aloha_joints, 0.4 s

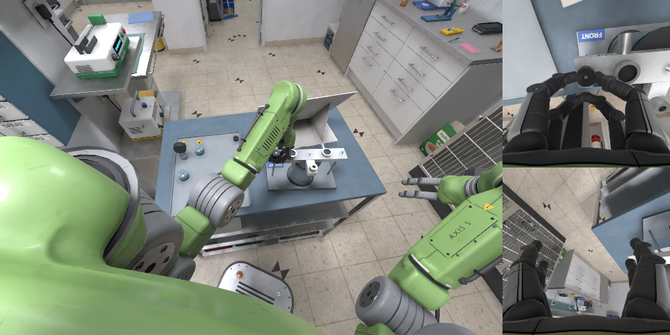R joints 20 -26 86 75 124 143 14, 493 -351 280, 41 -15 -90, 3 99 -15, 126, tips 18 -74 147, 18 74 147, -18 74 147, -18 -74 147. L joints -12 -8 90 31 120 148 -120, 515 105 189, -1 0 -100, 32 -95 0, 20, tips 19 17 145, 18 -19 145, -18 -4 144, -18 4 145. Torso joints 779. Base. Head 23 57. Camera 98 26 762, 50 21 -84, 39 -92 0
[-0.210, -0.145, 1.563, 0.547, 2.086, 2.588, -2.090, 0.16, 0.019, 0.017, 0.145, 0.018, -0.019, 0.145, -0.018, -0.004, 0.144, -0.018, 0.004, 0.145, 0.357, -0.450, 1.510, 1.317, 2.167, 2.488, 0.238, 1.00, 0.018, -0.074, 0.147, 0.018, 0.074, 0.147, -0.018, 0.074, 0.147, -0.018, -0.074, 0.147, 0.779, 0.000, 0.000, 0.000, 0.406, 0.998]

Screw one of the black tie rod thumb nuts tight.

[-0.209, -0.144, 1.564, 0.547, 2.087, 2.584, -2.099, 0.14, 0.019, 0.019, 0.145, 0.018, -0.019, 0.146, -0.018, -0.005, 0.145, -0.018, 0.005, 0.145, 0.356, -0.449, 1.508, 1.317, 2.168, 2.487, 0.240, 1.00, 0.018, -0.074, 0.147, 0.018, 0.074, 0.147, -0.018, 0.074, 0.147, -0.018, -0.074, 0.147, 0.779, 0.000, 0.000, 0.000, 0.404, 0.998]
